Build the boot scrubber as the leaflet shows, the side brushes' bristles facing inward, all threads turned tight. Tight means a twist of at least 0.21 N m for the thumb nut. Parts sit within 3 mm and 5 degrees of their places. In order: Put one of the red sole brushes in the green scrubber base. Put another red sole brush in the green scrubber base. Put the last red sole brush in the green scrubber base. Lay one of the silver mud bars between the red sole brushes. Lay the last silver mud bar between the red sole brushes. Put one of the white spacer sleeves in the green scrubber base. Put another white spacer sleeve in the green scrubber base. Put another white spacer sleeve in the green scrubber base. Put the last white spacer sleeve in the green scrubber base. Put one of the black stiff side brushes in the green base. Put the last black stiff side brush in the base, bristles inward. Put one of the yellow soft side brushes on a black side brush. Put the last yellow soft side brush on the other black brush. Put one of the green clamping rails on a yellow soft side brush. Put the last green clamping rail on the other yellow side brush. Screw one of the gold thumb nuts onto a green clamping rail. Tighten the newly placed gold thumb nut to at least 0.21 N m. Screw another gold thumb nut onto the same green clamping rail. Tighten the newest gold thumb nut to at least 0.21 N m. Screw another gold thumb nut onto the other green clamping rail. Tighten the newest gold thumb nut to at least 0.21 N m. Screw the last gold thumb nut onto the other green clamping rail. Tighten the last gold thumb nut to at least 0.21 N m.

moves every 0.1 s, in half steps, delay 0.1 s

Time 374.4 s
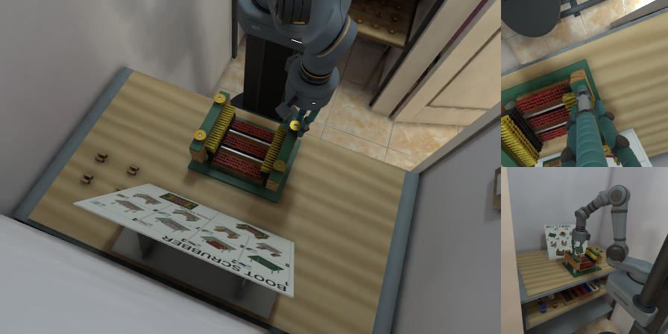C566 R536670354500600500600500501036e534564404

R500500500500492500500
R500500500500456500500
R500500500500418500500
R500500500500402500500e478498498
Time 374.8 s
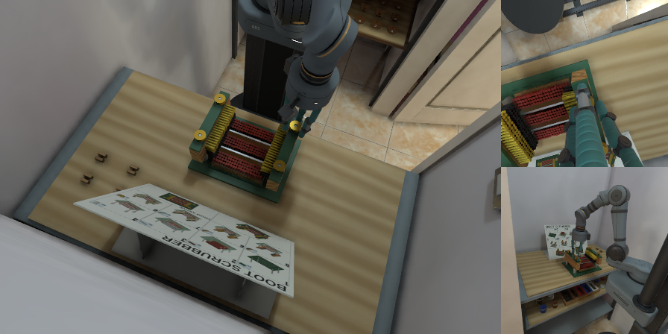C566 R536670354500600500597500524036e533564404

R498500499501400498500
R498500499501398498500
R500500500501398498500
R502498501501400498500
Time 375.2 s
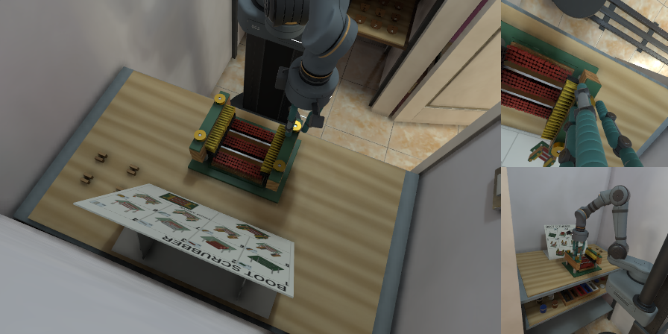C566 R536670354500600500553500585036e529564403

R500498500501400498500
R498500499500400500500
R500502500500398500500
R502500501501398498500
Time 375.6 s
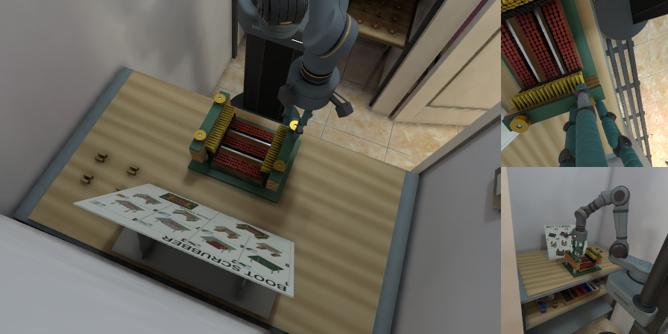C566 R536670354499600500468500595036e526564403

R500500500501400498500
R498500499501400498500
R500500500501398498500
R500500500501398498500
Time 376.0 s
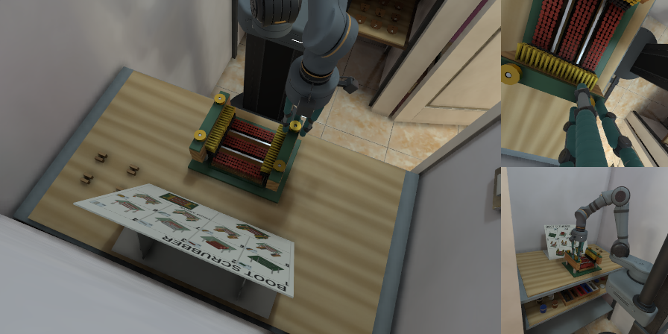C566 R536670354500600500416500554036e523565402

R500500500501400498500
R500500500501400498500
R500500500500398500500
R500500500500398500500
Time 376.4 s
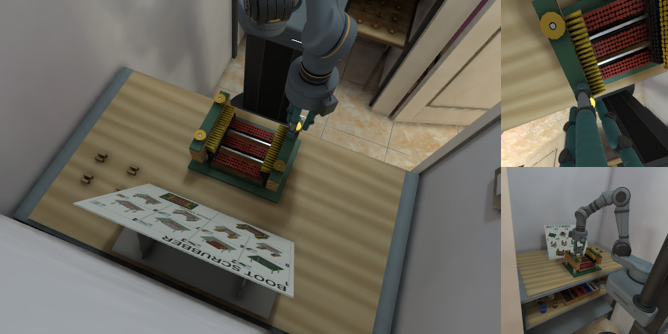C566 R536670354500600500402500480036e520565402

R500500500502398501500
R500500500503400499500
R501500498501400498500
R498500499501398498500
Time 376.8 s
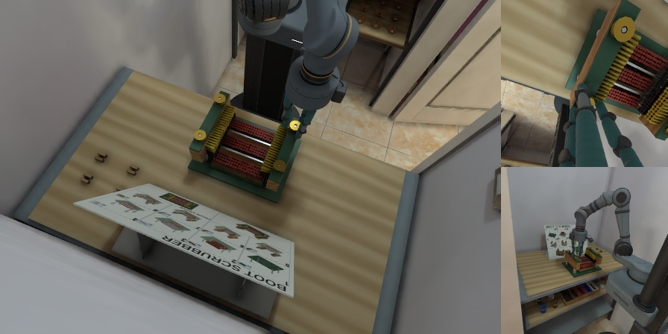C566 R536670354500600500444500417036e519566401

R499500502500398500500
R500500500500398500500
R500500500501400498500
R500500500503400499500
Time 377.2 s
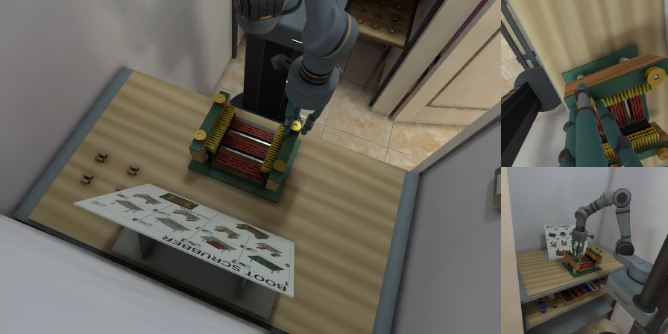C566 R536670354500600500519500402036e517566401

R500500500500406500500
R501500498500442500500
R500500500500480500500
hold
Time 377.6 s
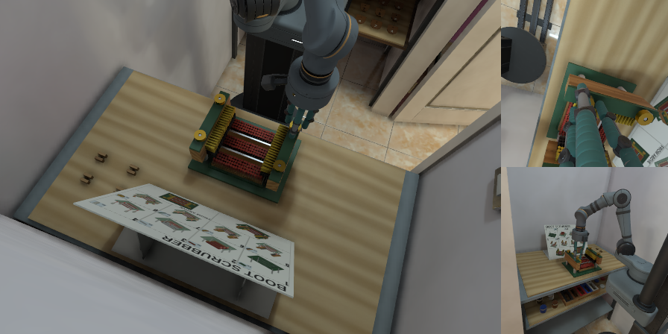C566 R536670354500600500567500426036e516567401

R500500500500500500485
R500500500
hold
hold
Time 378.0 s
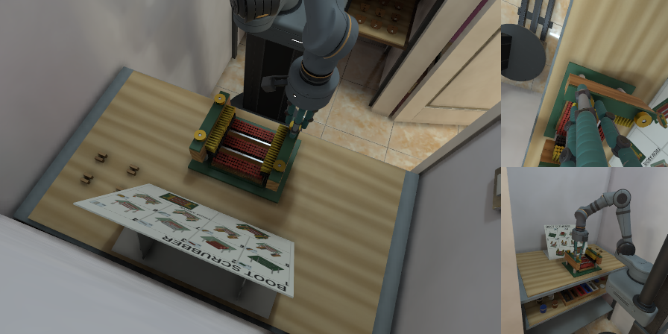C566 R536670354500600500567500426028e516567401

hold
hold
R500500500500508500493
R500500500500548500504
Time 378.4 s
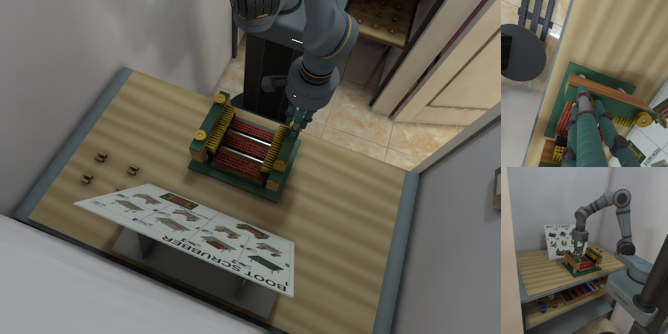C566 R536670354500600500567500426027e516567401

R500500500500588500500
R500500500500606500500
R500500500499608502500
R500500500499608502500
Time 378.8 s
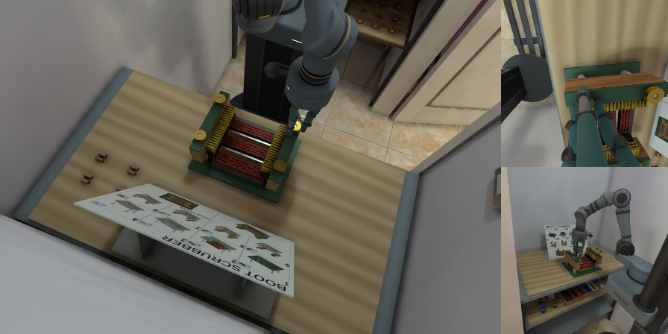C566 R536670354500600500508500400027e518566401

R500500500499610502500
R500500500499610502500
R501500498499610502500
R501500498500608500500
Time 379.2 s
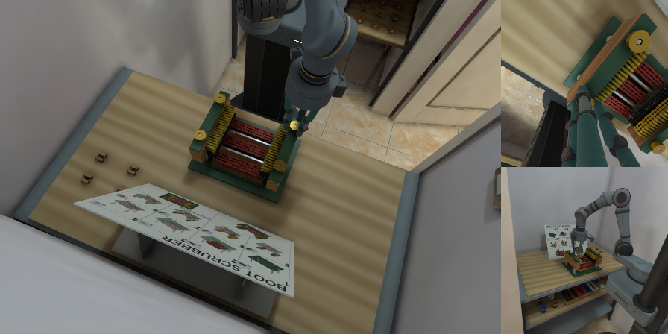C566 R536670354500600501424500435027e519565401

R501500498497608501500
R501500498497610501500
R501500498499610502500
R501500498499608502500
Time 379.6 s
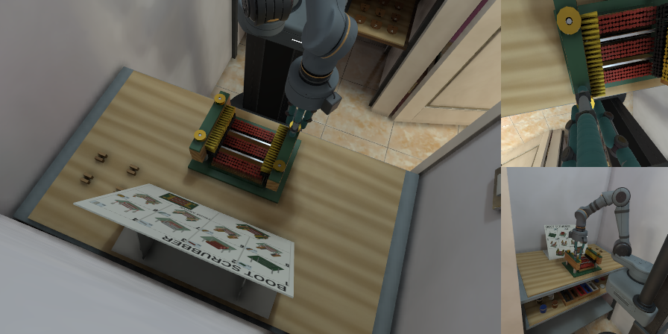C566 R536670355500600500400500503027e522565402

R501500498497608501500
R501500498497610501500
R501500498497610501500
R501500498499608502500
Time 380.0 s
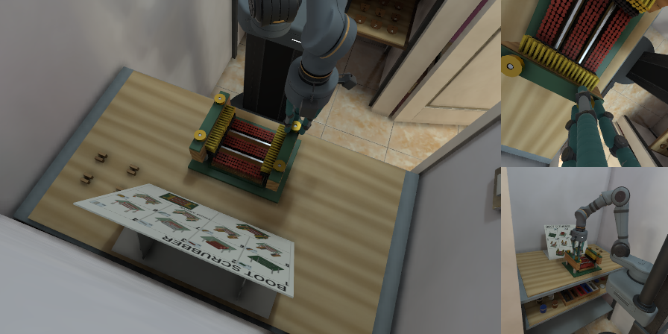C566 R536670355501600500443500582027e524564402

R501500498499608502500
R501500498499610502500
R501500498499610502500
R501500498498608503500
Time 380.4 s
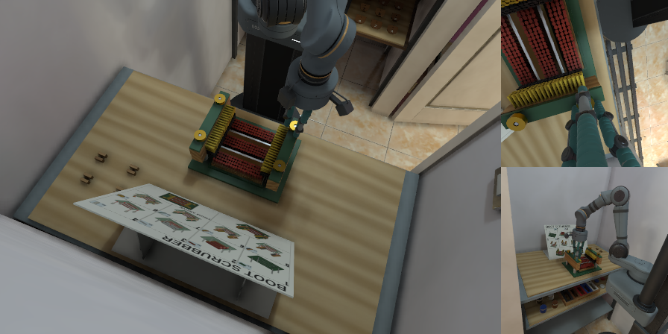C566 R536670355501600500513500599027e527564403

R501500498498608503500
R501500498501608503500
R500500500501610503500
R500500500499610502500
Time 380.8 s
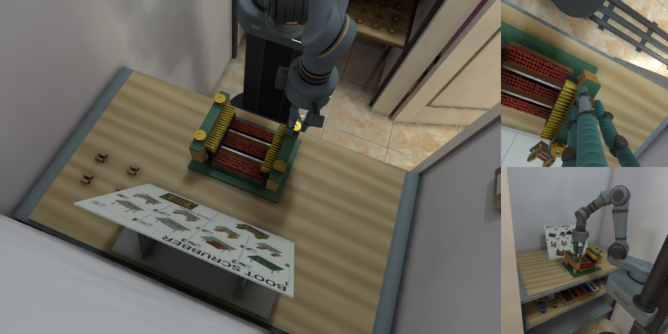C566 R536670354500600500582500558027e532564403

R500500500499602502500
R500500500499562502500
R500500500500522500500
hold
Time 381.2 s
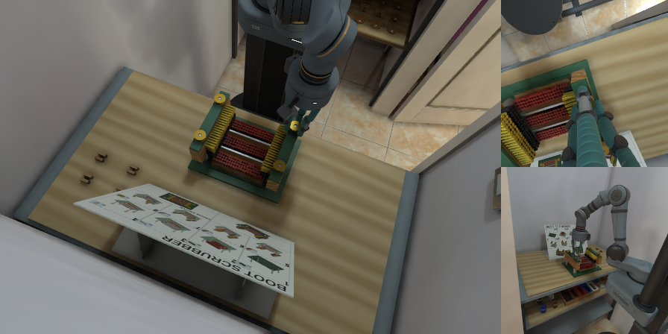C566 R536670354500600500600500502027e534564404

hold
R500500500500498500510
R500500500500498500508
hold
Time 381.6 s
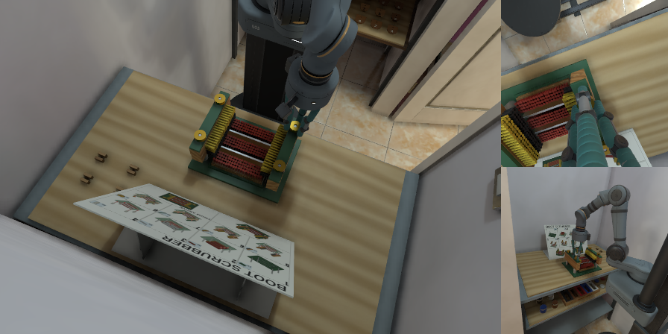C566 R536670354500600500600500502032e534564404

hold
R500500500500478500500
R500500500500436500500
R500500500500408500500
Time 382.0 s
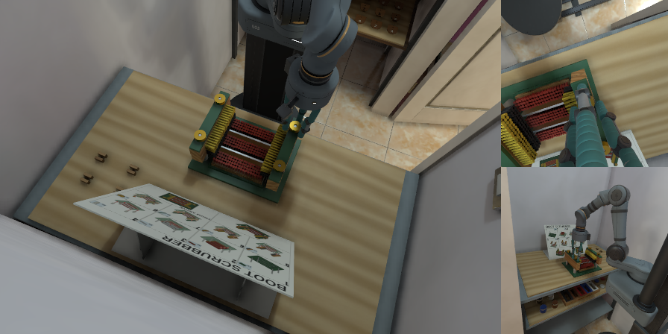C566 R536670354500600500599500515035e533564404

R500500500500400500500
R500500500501398498500e476500497
R500500500503398499500
R498500499501398498500
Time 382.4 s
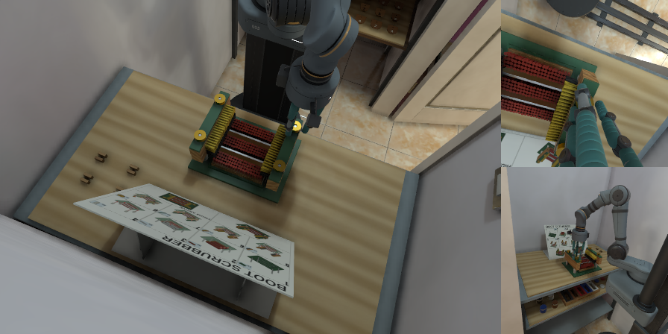C566 R536670354500600500560500580035e529564403

R500500500501400498500
R500500500500400500500
R500500500501398498500
R500500500501398498500
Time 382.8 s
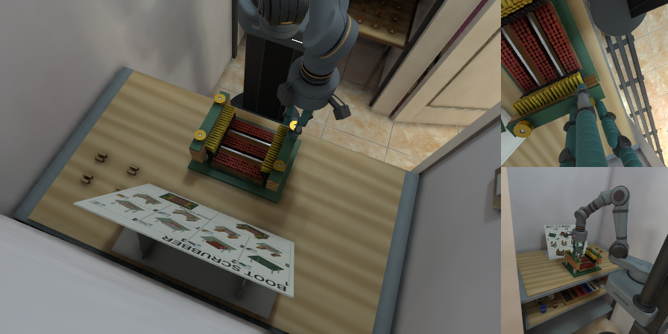C566 R536670354500600500477500597035e526564402

R500500500501400498500
R500500500501400498500
R500500500501398498500
R500502500501398498500
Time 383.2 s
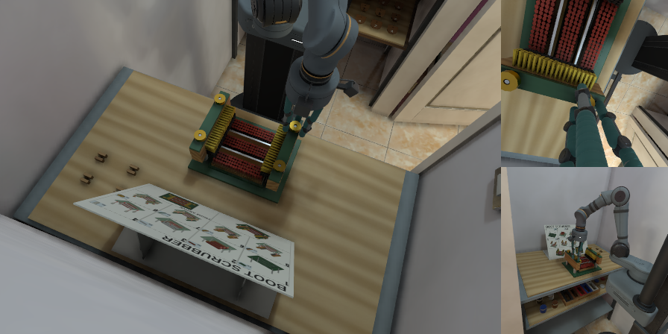C566 R536670354500600500421500562035e523565402

R500500500501400498500
R500500500500400500500
R500500500500398500500
R500500500501398498500
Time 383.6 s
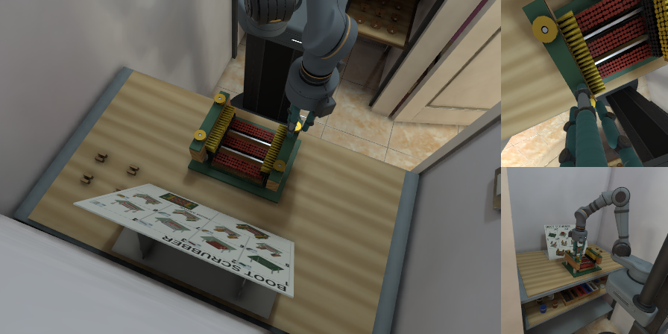C566 R536670354500600500401500489035e521565402

R498500499501400498500
R498500499501400498500
R500500500502398501500
R500500500500398500500
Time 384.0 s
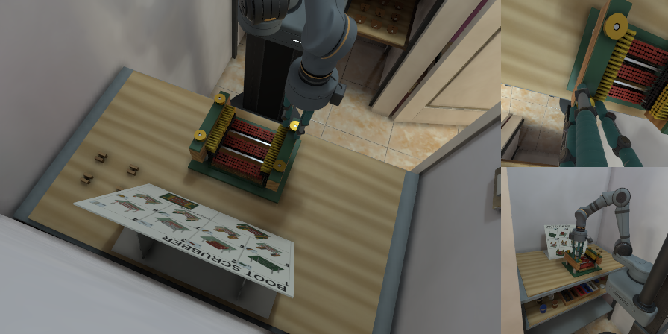C566 R536670354500600500437500423035e519566401

R500500500501398498500
R500500500501400498500
R500500500500400500500
R500500500500398500500
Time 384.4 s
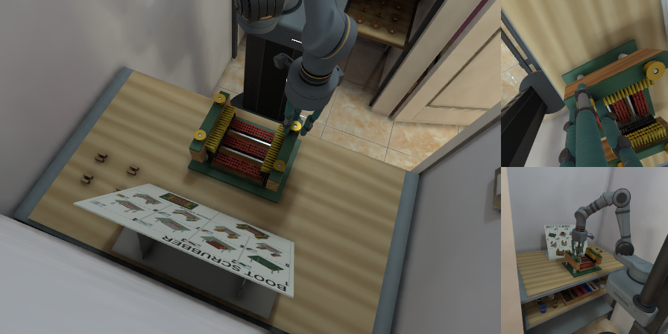C566 R536670354500600500509500400035e517566401

R500500500502398501500
R500500500502422501500
R500500500500464500500
hold
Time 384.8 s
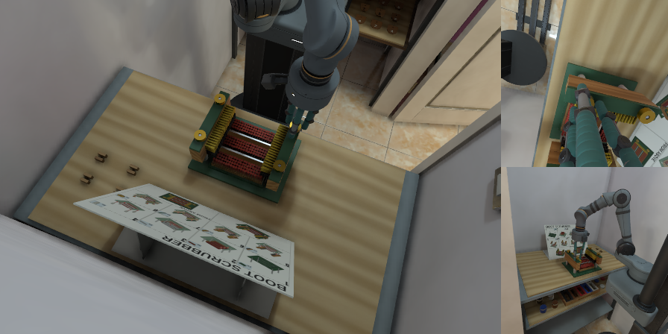C566 R536670354499600500567501426035e517567401

hold
R500500500500500500486
hold
hold
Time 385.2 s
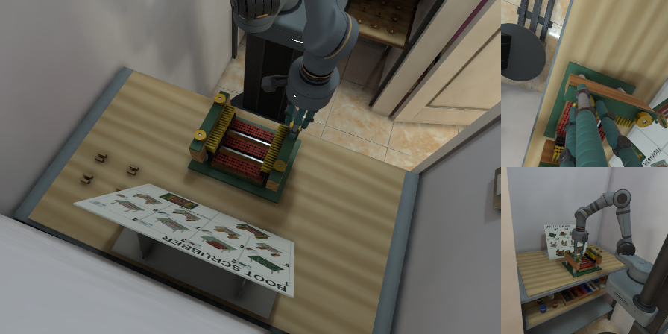C566 R536670354500600500568500426032e516567401

hold
hold
R500500500500500500493
R500500500500526500500
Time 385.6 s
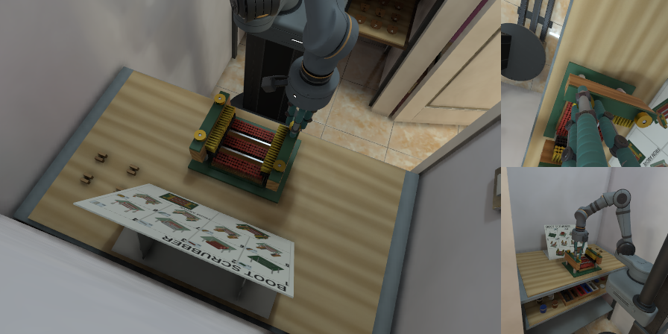C566 R536670354500600500568500426027e516567401

R500500500500570500500
R500500500500600500500
R500500500500608500500
R500500500500608500500
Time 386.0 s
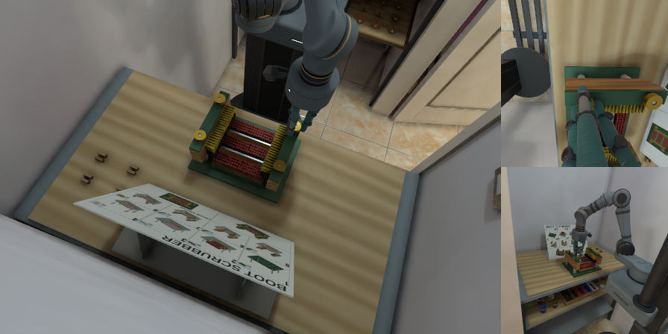C566 R536670354500600500518500402027e517566401

R500500500499608502500
R501500498499610502500
R501500498499610502500
R501500498499610502500
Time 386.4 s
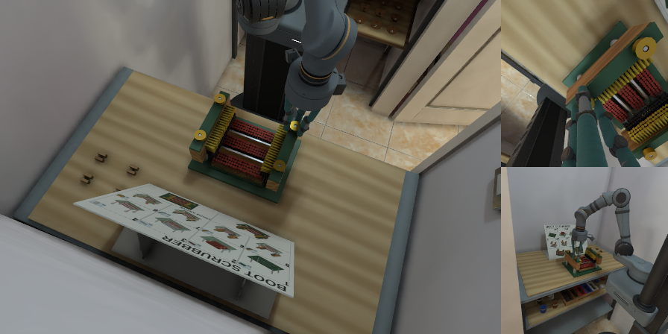C566 R536670354500600501439501420027e519566401

R501500498499608502500
R501500498499608502500
R501500498499610502500
R501500498499610502500
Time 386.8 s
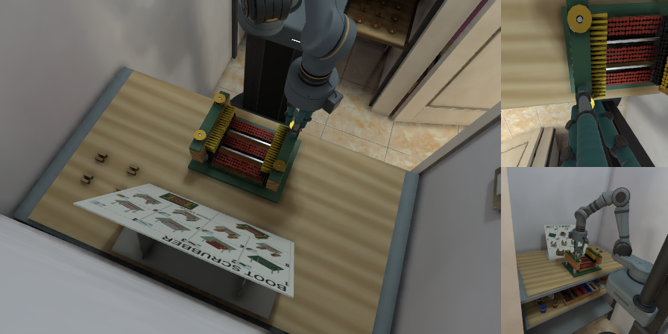C566 R536670355500600501400501491027e521565401

R501500498499608502500
R501500498499608502500
R501500498499610502500
R501500498498610503500
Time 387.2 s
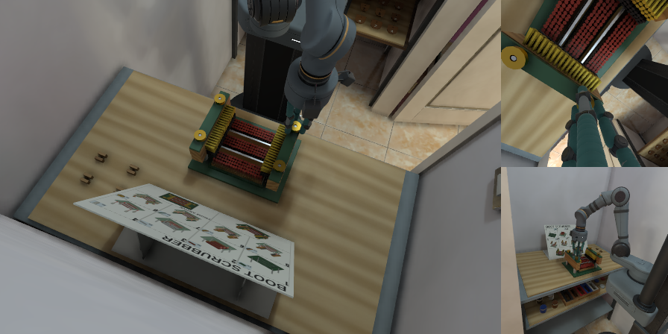C566 R536670355501600501434500575027e524565402

R501500498498608503500
R501500498499608502500
R501500498499610502500
R501500498499610502500
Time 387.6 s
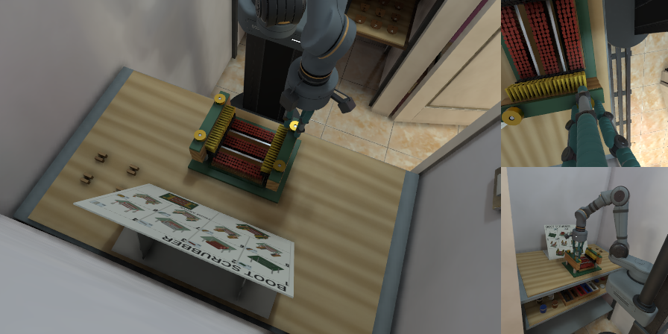C566 R536671354501600500512500599027e527564402

R501500498499608502500
R500500500498608503500
R500500500500610504500
R500500500501610503500
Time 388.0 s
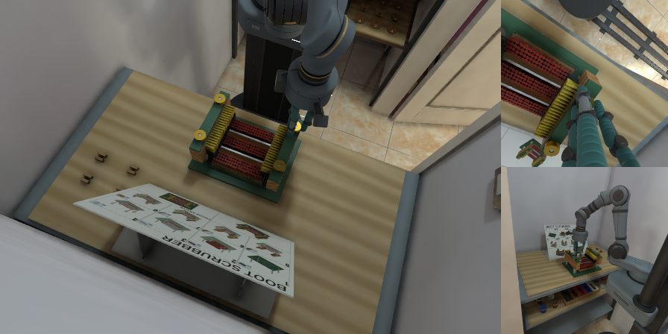C566 R536671354500600499575500566027e531564403

R500500500502608501500
R500500500500584500500
R500500500500540500500
hold
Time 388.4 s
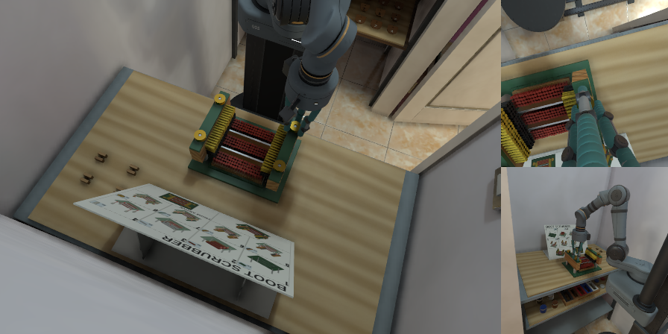C566 R536671354500600500600500504027e534564403

hold
R500500500502500501510
R500500500502500501508
R500500500
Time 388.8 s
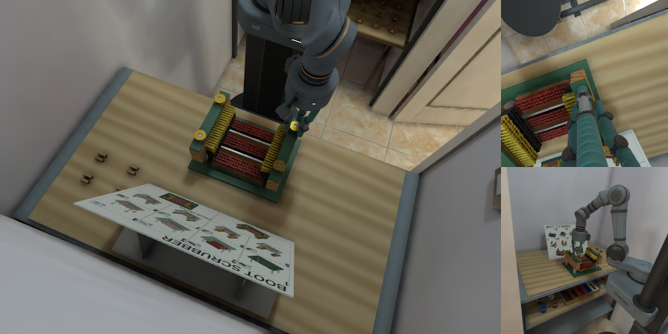C566 R536671354500600500600500502031e534564403

hold
R500500500500492500500
R500500500500456500500
R500500500500418500500e480500501
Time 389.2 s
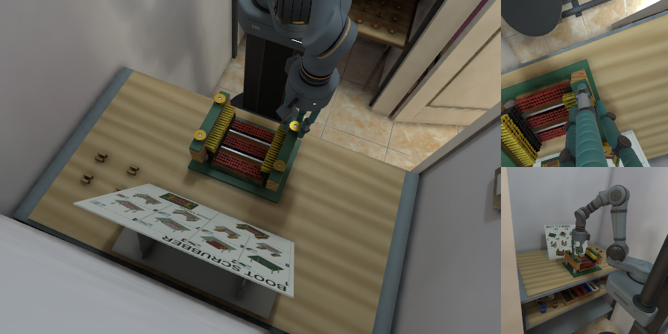C566 R536671354500600500599500517035e533564403

R500500500498402499500
R498500499499400497500
R500500500501400498500
R500500500503398499500
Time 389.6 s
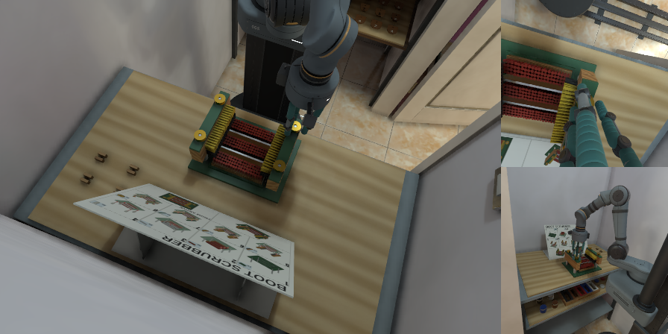C566 R536671354500600500560500580035e529564403

R500500500501398498500
R500500500501398498500
R500500500500398500500
R498500499501398498500
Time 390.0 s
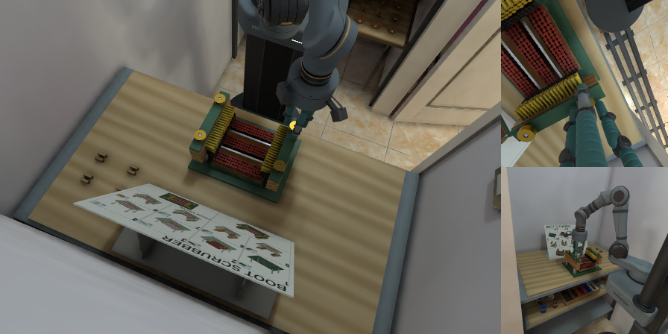C566 R536671354500600500496500600035e526565402

R500500500501400498500
R500500500501400498500
R500500500501398498500
R500500500501398498500
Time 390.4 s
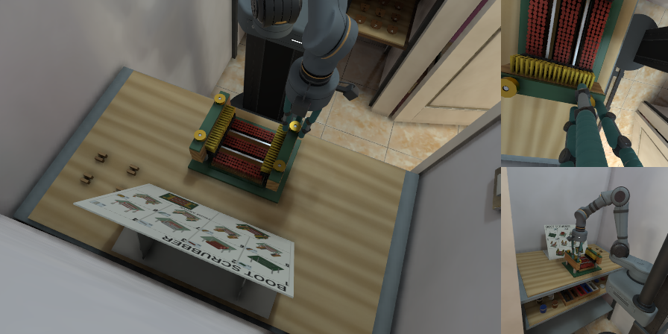C566 R536671354500600500420500561035e523565402

R500500500501398498500
R500500500501398498500
R500500500500400500500
R500500500500400500500
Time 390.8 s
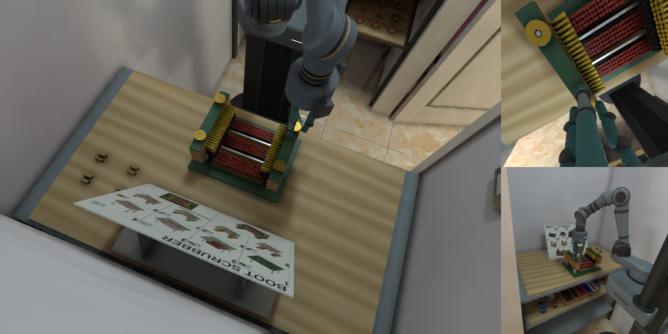C566 R536671354500600500400500497035e521565402

R500500500501398498500
R498500499501398498500
R498500499501398498500
R500500500500398500500
